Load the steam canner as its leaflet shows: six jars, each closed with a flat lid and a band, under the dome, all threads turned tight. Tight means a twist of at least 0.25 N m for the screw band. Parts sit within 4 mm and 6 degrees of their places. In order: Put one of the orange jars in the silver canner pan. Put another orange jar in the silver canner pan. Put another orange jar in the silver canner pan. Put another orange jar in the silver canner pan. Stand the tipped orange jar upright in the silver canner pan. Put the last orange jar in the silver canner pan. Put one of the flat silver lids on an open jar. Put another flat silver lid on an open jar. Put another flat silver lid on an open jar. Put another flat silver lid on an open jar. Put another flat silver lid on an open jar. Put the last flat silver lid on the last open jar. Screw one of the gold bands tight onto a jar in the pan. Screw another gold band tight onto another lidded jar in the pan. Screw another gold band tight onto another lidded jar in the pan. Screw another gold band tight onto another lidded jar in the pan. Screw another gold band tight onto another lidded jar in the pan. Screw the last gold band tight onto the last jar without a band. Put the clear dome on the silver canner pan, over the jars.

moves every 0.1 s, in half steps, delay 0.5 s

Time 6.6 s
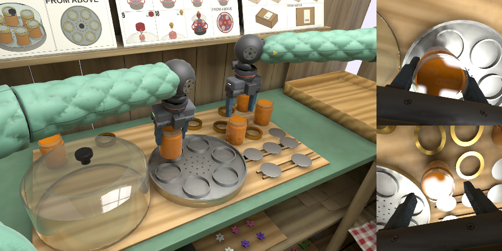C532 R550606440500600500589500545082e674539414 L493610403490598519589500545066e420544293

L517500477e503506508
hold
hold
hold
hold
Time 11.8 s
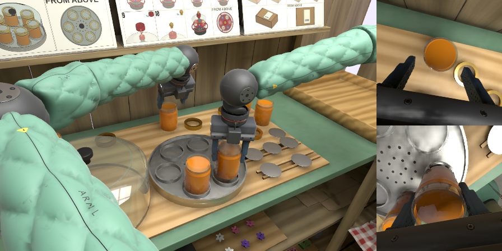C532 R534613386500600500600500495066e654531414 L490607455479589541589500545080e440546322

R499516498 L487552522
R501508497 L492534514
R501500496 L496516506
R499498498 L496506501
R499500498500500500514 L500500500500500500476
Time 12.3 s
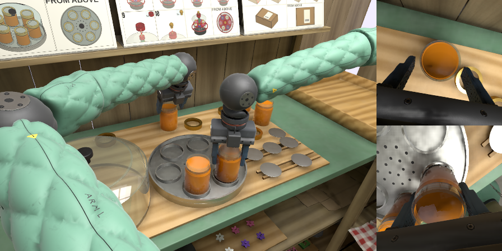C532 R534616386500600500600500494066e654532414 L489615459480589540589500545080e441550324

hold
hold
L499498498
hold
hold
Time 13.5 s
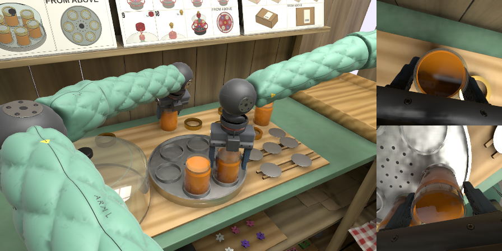C532 R534619386500600500600500494080e653533415 L487623462479589540589500545066e443555327

R539488618e542524504 L508458393e458480443
R549490621e546530502 L506468383e451486435
R555492616e545528501 L506480383e453492436
R562494618e545528501 L507486380e456494433
R567494614e542526499 L509492380e459498434
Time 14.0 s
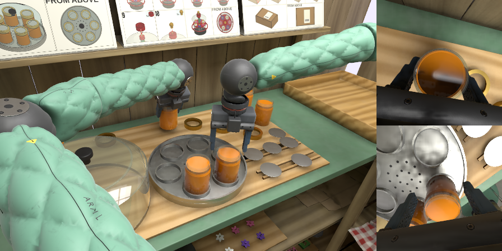C532 R535610394500600500600500494080e659531414 L487618458479589541589500545066e439551322

R572492610e540526498 L507496380e461502435
R578492608e539524496 L508500378e463504433
R580492603e535522496 L509502384e467506438
R580492603e529522498 L508502395e471508445
R578492597e521520499 L506500419e479508459
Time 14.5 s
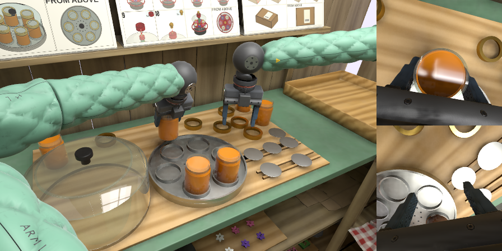C532 R549608428500600500600500494080e674536413 L489611428479589541589500545066e426545304

R574494592e513518502 L504500441e488508473
R559494574 L501498463e493506486
R541492553
R524494530
hold
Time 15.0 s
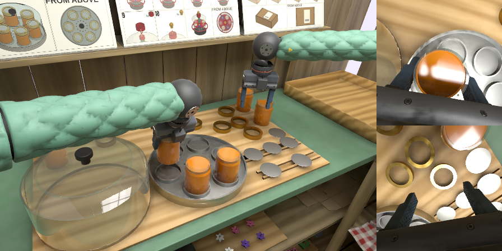C532 R569606455500600500600500494080e687540410 L491612399479589541589500545066e417545285

R500496500499500498500
hold
hold
R499526496 L501506496
R499554496502500499500 L501516496
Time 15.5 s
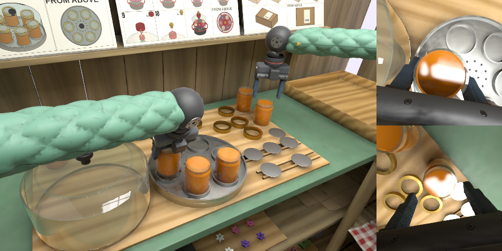C532 R582606473500600500600500494080e693543409 L491612391479589540589500545066e414545280

R499572496 L499522496
R499564498 L499518498
R501546497e484520510 L501510497
R501526497 L501506496
R499510496
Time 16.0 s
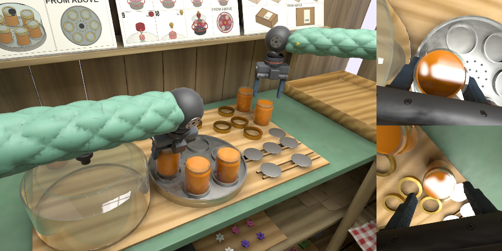C532 R582607473500600499600500494080e692543409 L491613391479589540589500545066e414545280

R499506496501500502476 L499500496502500499514
hold
hold
hold
L501496497
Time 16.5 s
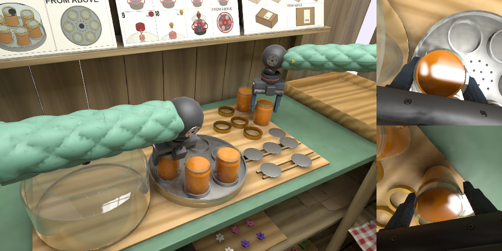C532 R583622473501600500600499494080e692549411 L491618391479589540589500545066e414548281

L505478490
R499494496 L508456480e502480493
R495482491 L507428474497500499500e503466486
R487468481 L499410475e501464478
R467456457 L473414495495502498500e497474475
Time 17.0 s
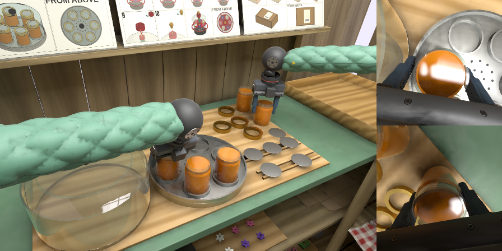C532 R582623473500600500600500494066e692549411 L491618391480589541589500545080e414548281

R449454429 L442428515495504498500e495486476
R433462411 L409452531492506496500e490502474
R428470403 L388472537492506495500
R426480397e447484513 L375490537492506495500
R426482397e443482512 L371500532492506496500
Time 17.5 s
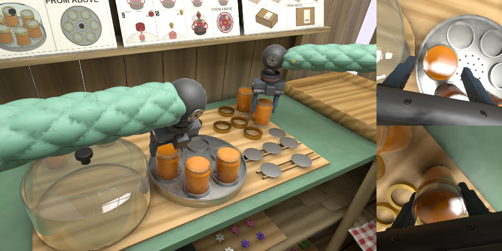C532 R581620471500600500600500494066e692549411 L492603387480589540589500545080e414542277

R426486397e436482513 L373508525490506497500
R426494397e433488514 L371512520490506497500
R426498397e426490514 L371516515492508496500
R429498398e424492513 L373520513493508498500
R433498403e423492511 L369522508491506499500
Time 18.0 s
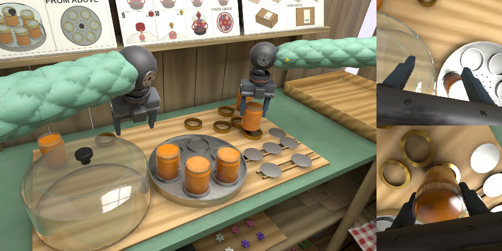C532 R565613451500600501600500494067e685543412 L469595394485593535591499541080e411542268

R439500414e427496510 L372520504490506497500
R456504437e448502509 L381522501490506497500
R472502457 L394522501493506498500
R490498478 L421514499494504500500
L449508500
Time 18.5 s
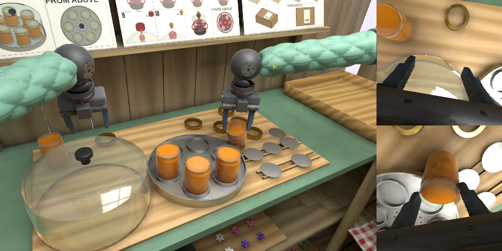C532 R544612422501600501600499494067e671537414 L433600401491596527594499534080e408548262

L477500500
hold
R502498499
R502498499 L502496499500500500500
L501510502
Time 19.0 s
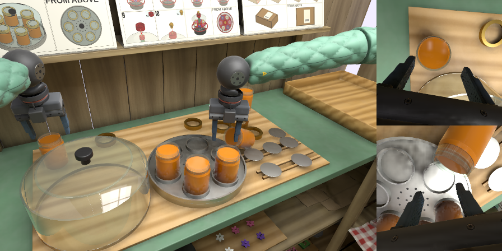C532 R535613410500600500600500494056e660535415 L405606401495598520596499529080e407552262

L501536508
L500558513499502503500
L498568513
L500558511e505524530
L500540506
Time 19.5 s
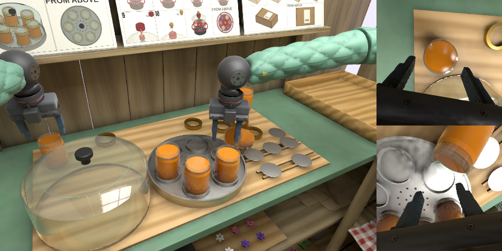C532 R535613410500600500600500494056e660535415 L403606401495598520596499530080e407553262

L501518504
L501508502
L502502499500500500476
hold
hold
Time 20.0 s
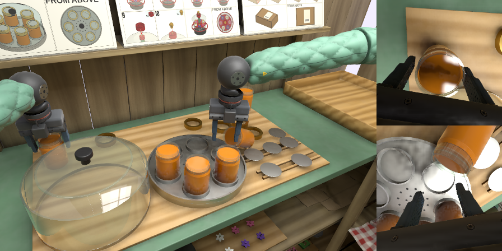C532 R535613410500600500600500494056e660535415 L403621404494598519596500529080e407559266

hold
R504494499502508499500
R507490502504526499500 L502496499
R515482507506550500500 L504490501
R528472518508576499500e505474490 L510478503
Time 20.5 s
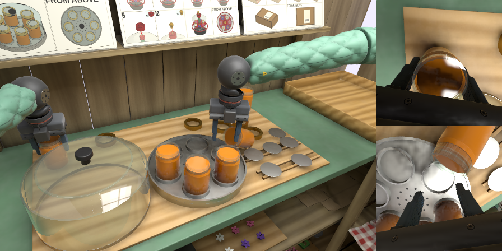C532 R535613410500600500600500494056e660535415 L402623405494598520596500529065e407559267

R539466530509588497526e510466488 L529466509
R547472547509586495500e511474490 L557460515
R547484553507568495500e511492496 L581462524
R538498546503546497500e506502500 L598468528
R524504530501524497500 L605472525
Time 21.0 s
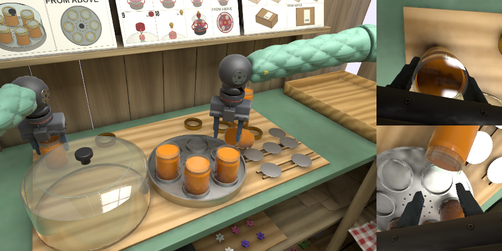C532 R536612411501600502597500477056e661533414 L402623405494598519596500529065e407559267

R511504513 L610478521e519492551
R503500501502502499500 L608482516e520488548
R501496497 L612482514e521490552
L617484512e522492554
L614486509e524490553
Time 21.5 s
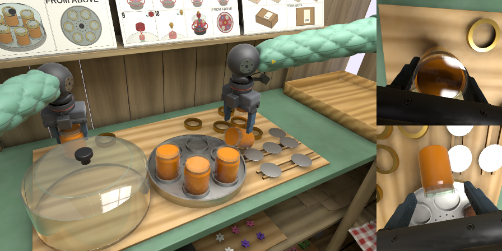C532 R546607422507600506563500423082e667527411 L417616409494598520596500529065e409555272

L613490506e524494553
L612492504e526494554
L615494500e526496554
L614496497e529494555
L607496495e527496552
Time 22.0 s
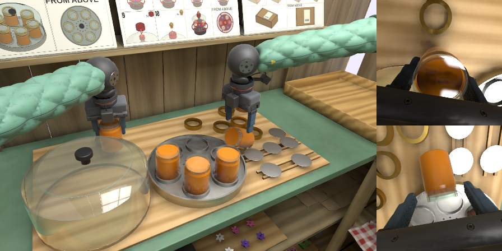C532 R547608424508599506560500420082e667526411 L446613414494598520596500529065e413551281

L595496493e526498548
L578496493e524500542
L557494494
L534496494
L514494497
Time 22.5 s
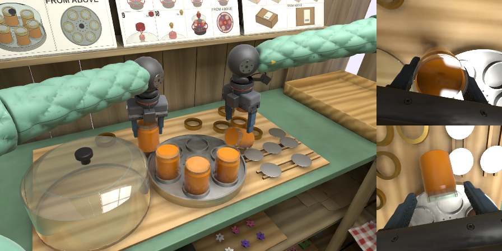C532 R548608424508599506560500420082e667526411 L478612415494598520596500529065e419548292

hold
L499494498
hold
R501510497502500499500 L501500497
R502538499504500494500 L499508498
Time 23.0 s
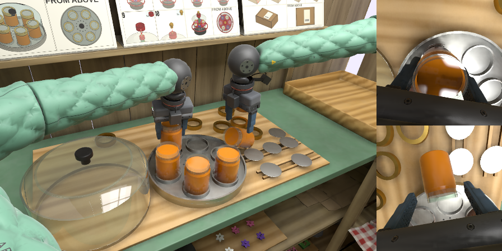C532 R548608424508599506560500420082e667527411 L493612413494598520596501529065e424546299

R503564501505500492500 L499518498
R506572504e474532516 L499522498
R508560504e483530513 L501518497
R509540501 L501510497
R506522500 L501502496502500499500
R502510499 L501498496
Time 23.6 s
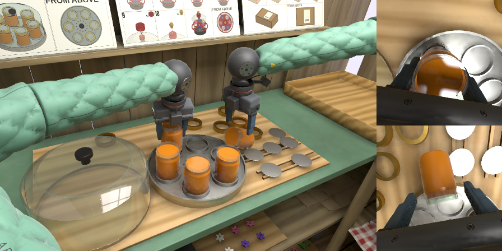C532 R548611424510599507560500420082e666528411 L493614413494598520596500529065e424546300

R499504498502500499474 L501500497500500500514
hold
hold
L499498498
hold
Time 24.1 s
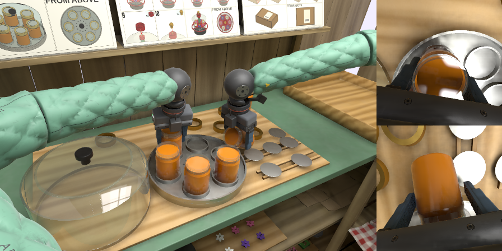C532 R549625425512599509560500420082e663532413 L493619414494598520596500529065e423549300

hold
L501488497
R502496499 L502470493
R502488499 L505444485e503478497
R502472499501498502500 L508416476e502464489
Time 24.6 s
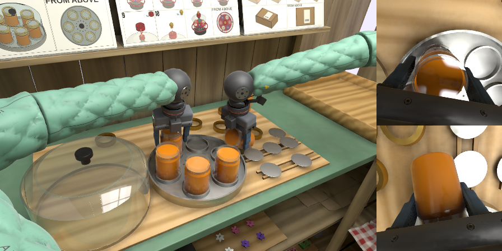C532 R549626425513599509560500420066e663533414 L493619413494598520596500529079e423549300

R499454496498502505500 L503406461e495464474
R495446491491506512500 L489414440e483472455
R485446482482516526500 L469430422
R469456469471528549500 L448448410
R457470458463536569500e591578503 L433458405
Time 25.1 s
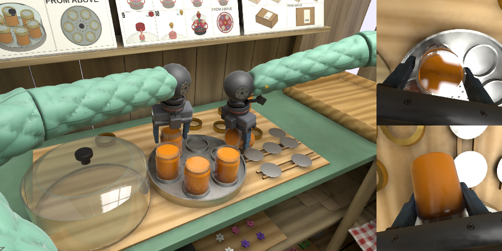C532 R549626425513599509560500420066e663533414 L493614412494598520596500529079e423547299

R449480455462542582500e602596499 L427464405
R447486455465542585500e598602494 L426464408
R453496460472538581500e582598491 L423466407
R462500467481532569500 L421464406
R472502476489524551500 L421462406e478518393
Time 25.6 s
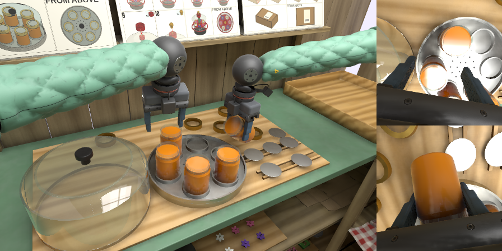C532 R547615422499600500554500416066e673535413 L489595399494598520596500529079e417539283

R484500485495514532500 L426464408e484518399
R492500490497506516500 L430464415e490518408
L444470429
L463476452
L479484472
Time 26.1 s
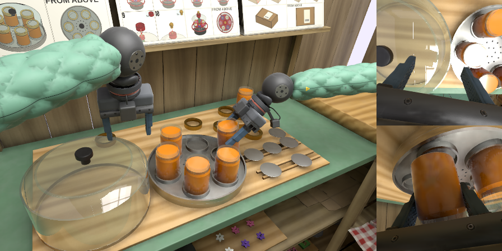C532 R533613412430570487519500402066e697556410 L468585373494598520596500529079e408542253

L493492488
hold
hold
hold
hold
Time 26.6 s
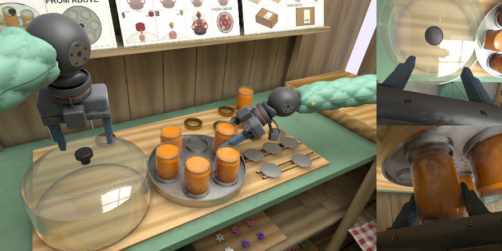C532 R531613410420559490512500401066e700560409 L453578355494598520596500529079e405546229

hold
hold
L504496499
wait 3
R504508499502500493500 L502496499
R504520501504500488500
R503522501503500490500
R503516501
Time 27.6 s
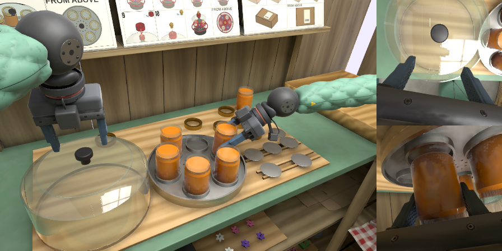C532 R531614410420559490512500401066e699560409 L451577352494598520596500529079e405546228

R504508499
R502504499500502500514
hold
R502500499
hold
R506496500
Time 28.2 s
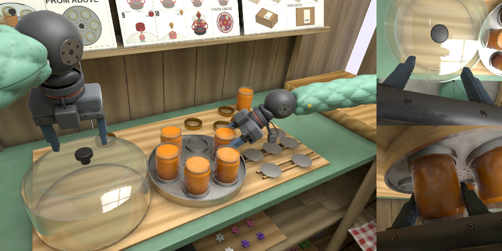C532 R531618410423564491512500401066e697559410 L451577353494598520596500529079e405546228

R520484501
R538468505501498497500 L504496499
R559458517503490490500e536494482
R572458529505478479500
R573472559510462462500
